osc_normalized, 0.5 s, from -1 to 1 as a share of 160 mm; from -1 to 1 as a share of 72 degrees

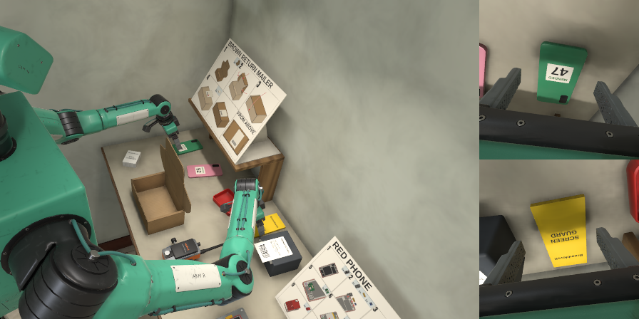R 726 -60 59, 30 -8 -95, 25 97 0, 94. L 716 480 69, 31 -5 -95, 17 99 0, 96. Camera 46 -576 1106, 54 52 -67, 77 -63 13

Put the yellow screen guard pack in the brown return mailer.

[0.151, -0.009, -0.254, -0.001, 0.001, 0.000, -0.71, 0.000, 0.000, 0.000, 0.000, 0.000, 0.000, -0.75]
